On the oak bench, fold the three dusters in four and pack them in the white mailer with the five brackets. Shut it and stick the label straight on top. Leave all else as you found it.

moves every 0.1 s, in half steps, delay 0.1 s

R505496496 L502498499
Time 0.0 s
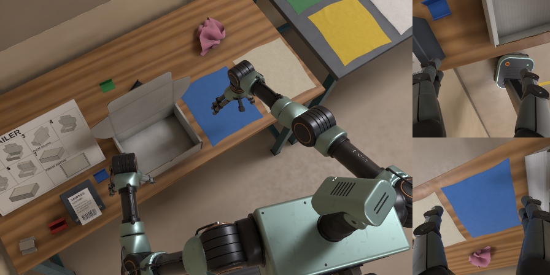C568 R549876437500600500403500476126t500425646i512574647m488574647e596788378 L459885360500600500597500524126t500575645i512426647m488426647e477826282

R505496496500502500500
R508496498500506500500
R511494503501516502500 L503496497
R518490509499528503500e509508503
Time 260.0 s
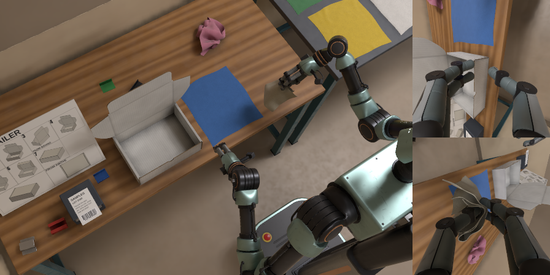C568 R595866454432565467438425478000t500492646i512505647m488506647e674859412 L537874388477575561541565436023t500521645i512481646m488481646e561854276

R495494497
L502496499500500500500
hold
hold
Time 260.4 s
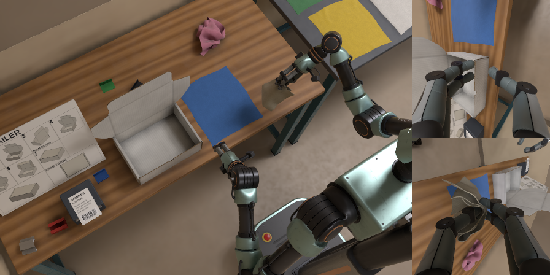C568 R593864454435567463438426474000t500492646i512505647m488506647e670857414 L537874388477576561541565436023t500521645i512481646m488481646e560853277

hold
hold
L503496497
hold
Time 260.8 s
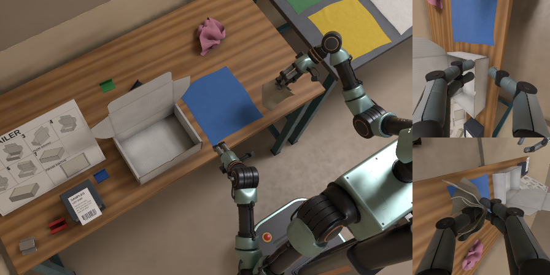C568 R593865454435567463438426474000t500492646i512505647m488506647e670857414 L537874388477576561541564436023t500521645i512481646m488481646e560853277

hold
hold
R502498499500498500500
hold
hold
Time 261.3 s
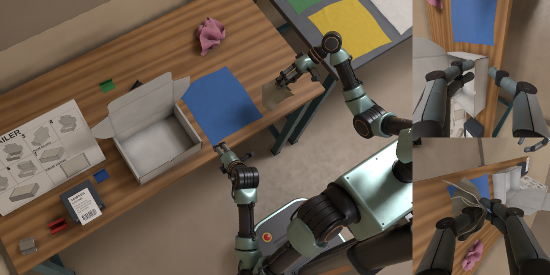C568 R593865454436567463438426474000t500492646i512505647m488506647e670857414 L537873388477576561541564436023t500521645i512481646m488481646e560853277

hold
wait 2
B501504500
B502512500
B504521500
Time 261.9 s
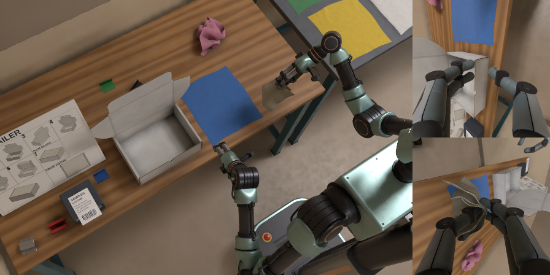C568 R593864454436567463438426474000t500492646i512505647m488506647e670857414 L537873388477576561541564436023t500521645i512481646m488481646e559853277

B506529500
B507537500
B508544500
B510551500
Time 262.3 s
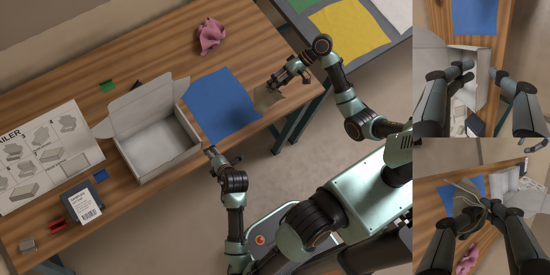C568 R580865449436567463438426474000t500492646i512505647m488506647e655857408 L524873383477576561541564436023t500521645i512481646m488481646e544853271

B512557500
B512562500
B513567500
B513569500
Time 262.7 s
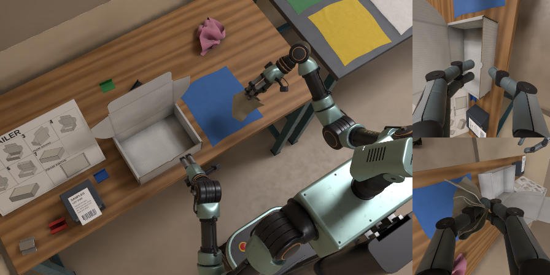C568 R561864441436567463438426474000t500492646i512505647m488506647e637857401 L505873375477576561541564436023t500521645i512481646m488481646e527853264

B514572500
B514572500
R501498497 B514572500
B514570500
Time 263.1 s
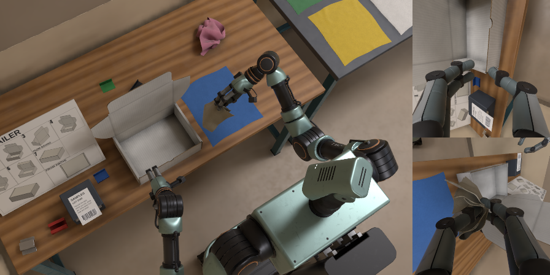C568 R532864430436567463438426474000t500492646i512505647m488506647e609857390 L476873364477576561541564436023t500521645i512481646m488481646e499853253

B513568499
B513566499
B511561500
B511555500
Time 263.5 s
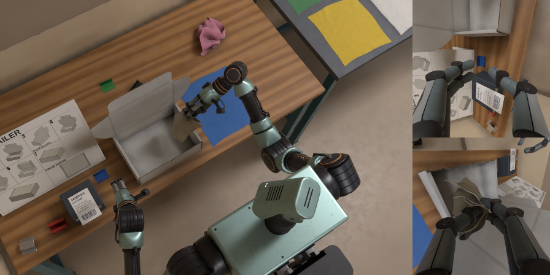C568 R502864418436567463438426474000t500492646i512505647m488506647e576857377 L445873352477576561541564436023t500521645i512481646m488481646e465853240

B510550500
B508543500
B506535500
B505528500
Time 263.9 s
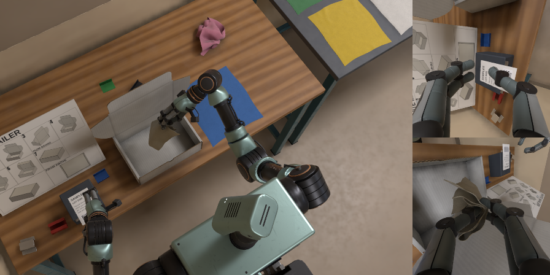C568 R484865411436567463438426474000t500492646i512505647m488506647e562857371 L428874345477576561541564436023t500521645i512481646m488481646e451853234

B504519500
B503511500
hold
hold
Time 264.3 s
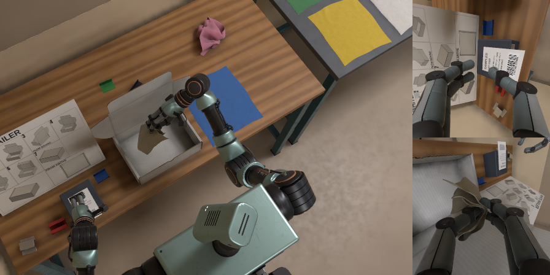C568 R476864408436567463438426474000t500492646i512505647m488506647e553857368 L420873341477576561541564436023t500521645i512481646m488481646e443853231

hold
hold
hold
hold
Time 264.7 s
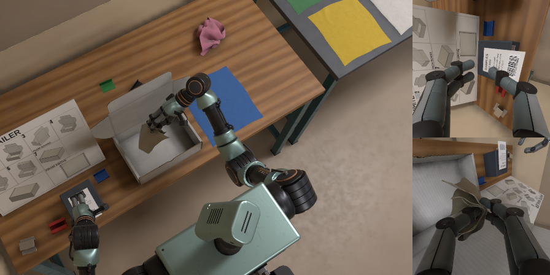C568 R477864408436567463438426474000t500492646i512505647m488506647e553857368 L420873342477576561541565436023t500521645i512481646m488481646e442853231

hold
hold
hold
hold
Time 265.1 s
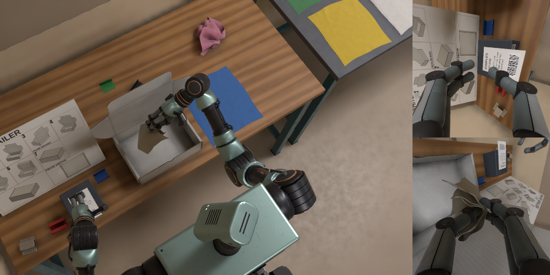C568 R476865408436567463438426474000t500492646i512505647m488506647e553857368 L420873342477576561541564436023t500521645i512481646m488481646e442853231

hold
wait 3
R499502496499500503500
R496508493497498505500
R490518489497496509500
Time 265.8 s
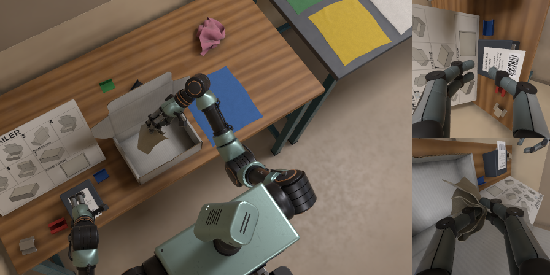C568 R476865408435566462439425474000t500492646i512505647m488506647e553857368 L420873342477576561541564436023t500521645i512481646m488481646e442853231

R485526486494494515500
R482536483491492518500
R482540483492492520500
R485546486492492520500
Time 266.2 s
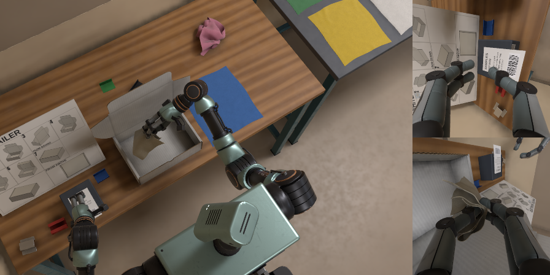C568 R471873404430555455450417475000t500492646i512505647m488506647e554859365 L420873342477576561541564436023t500521645i512481646m488481646e442853231

R488546489493492517500
R491548492492494515500
R494546494493496511500
R496544495494498508500
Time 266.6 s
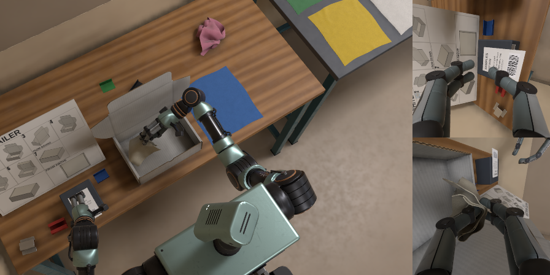C568 R469881403427546449460411478000t500492646i512505647m488506647e555859365 L420873342477576561541564436023t500521645i512481646m488481646e442853231

R497538497496498508500
R499528498498498507500
R501516497
hold
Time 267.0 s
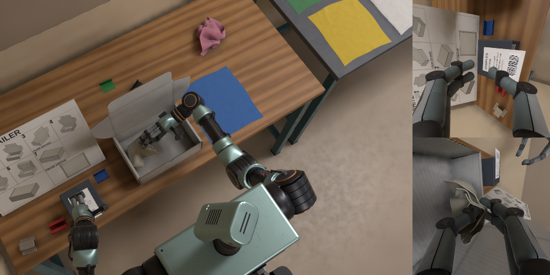C568 R468889402425540447465409480000t500492646i512505647m488506647e554858366 L420873342477576561541564436023t500521645i512481646m488481646e442853231

hold
R502498499
hold
hold
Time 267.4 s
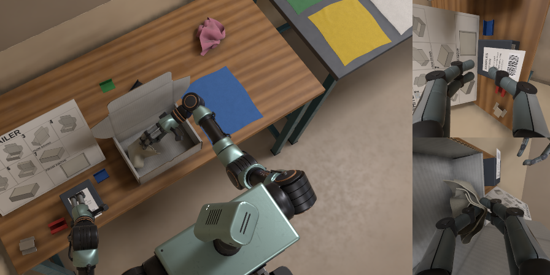C568 R468889402426540447465409480000t500492646i512505647m488506647e554858366 L420873342477576561541564436023t500521645i512481646m488481646e442853231

hold
hold
hold
R503502497
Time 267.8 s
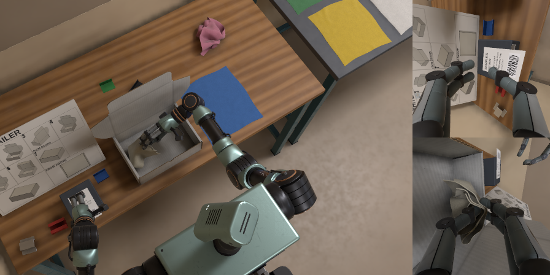C568 R468889402426540447465409480000t500492646i512505647m488506647e554858366 L420873342477576561541564436023t500521645i512481646m488481646e442853231

R505506496
R509512495501500497500
R513518496503500495500
R518522496503500495500
